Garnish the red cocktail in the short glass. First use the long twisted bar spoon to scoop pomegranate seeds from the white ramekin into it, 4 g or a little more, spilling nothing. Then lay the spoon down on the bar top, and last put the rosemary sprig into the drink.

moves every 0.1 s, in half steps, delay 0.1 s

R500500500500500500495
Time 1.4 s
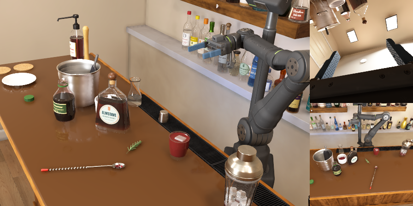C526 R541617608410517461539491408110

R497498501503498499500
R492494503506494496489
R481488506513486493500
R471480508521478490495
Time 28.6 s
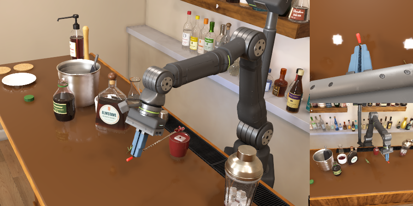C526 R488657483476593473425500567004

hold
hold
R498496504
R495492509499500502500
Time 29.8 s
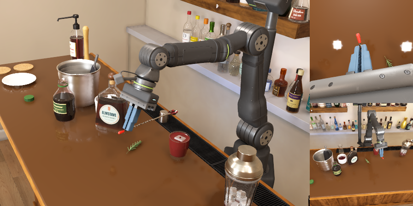C526 R480641500469589468428500570004

R456422587491504509500
R457422588490502511500
R452424590490502511500
R449428591490502511500
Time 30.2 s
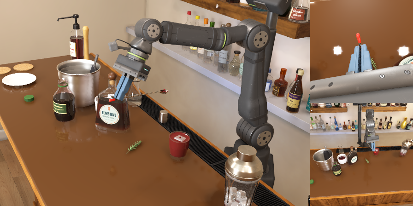C526 R471625519462585462430500571004

R443432594490502511500
R443440594489502512500
R437452593489504512500
R430462592489506512500
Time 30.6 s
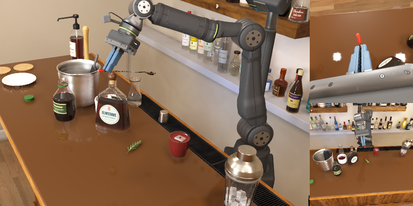C526 R460610539455578456430500572004

R421476594488510514500
R419490589488514514500
R415508583488516514500
R414524577491518513500
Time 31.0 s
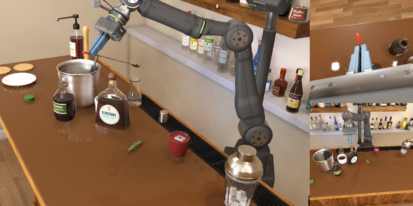C526 R444604558445569453435500576004

R414538571491522513500
R420550560492522512500
R426558552494524512500
R436556542495522511500
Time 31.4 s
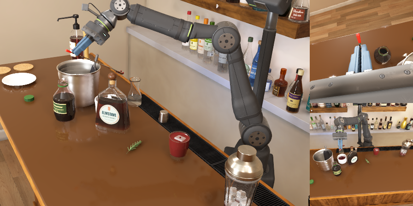C526 R426612574433561458447500585004

R451550531496520507500
R461544523497516505500
R477528515500512504500
R487518509499506502500
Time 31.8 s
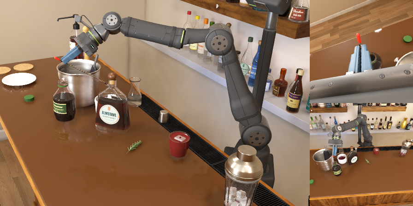C526 R415622581424555466459500591004

R494508504
hold
hold
hold
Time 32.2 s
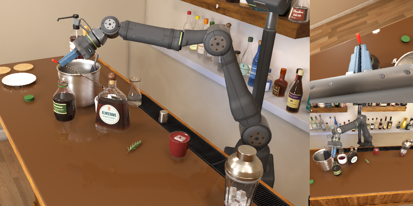C526 R413625583422554468462500592004

hold
hold
hold
hold
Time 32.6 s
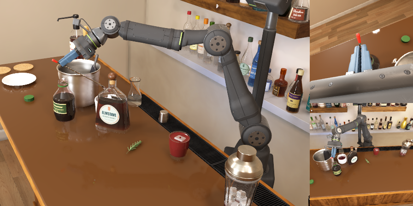C526 R413625583422554468462500592004

hold
hold
hold
hold
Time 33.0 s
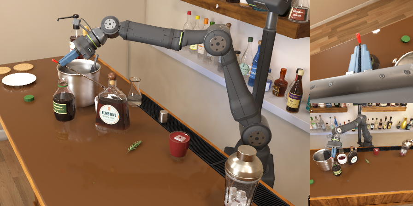C526 R413625582422554468462500592004

hold
hold
hold
hold
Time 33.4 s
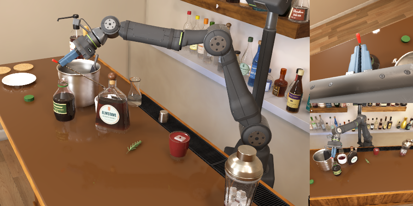C526 R413625582422554468462500592004

hold
hold
hold
hold
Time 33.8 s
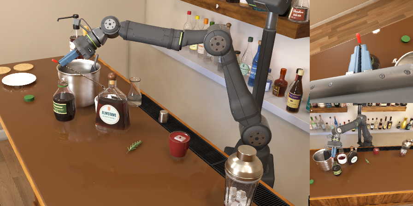C526 R413625582422554468462500592004

hold
hold
hold
hold
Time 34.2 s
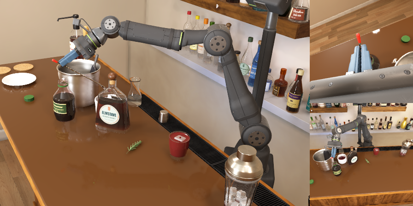C526 R413625582422554468462500592004

hold
hold
hold
hold
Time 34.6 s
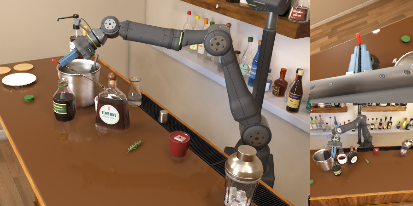C526 R413625582422554468462500592004

hold
hold
hold
hold
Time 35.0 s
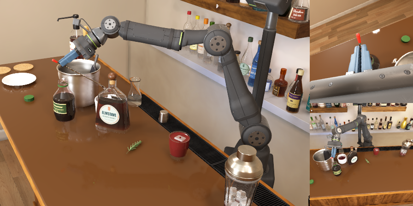C526 R413625582422554468462500592004

hold
hold
hold
hold
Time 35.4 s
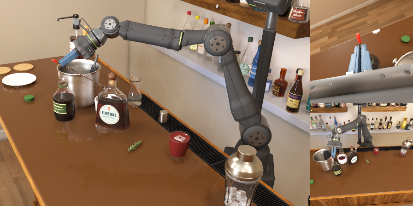C526 R413625582422554468462500592004

hold
hold
hold
hold
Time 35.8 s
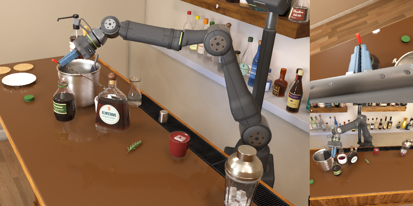C526 R413625582422554468462500592004

hold
hold
hold
hold
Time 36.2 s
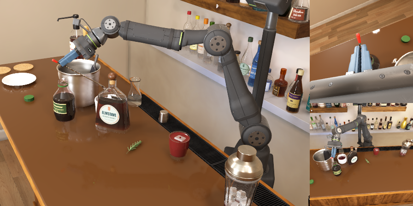C526 R413625582422554468462500592004

hold
hold
hold
hold
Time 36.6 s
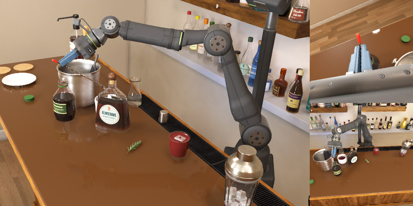C526 R413625582422554468462500592004

hold
hold
hold
hold
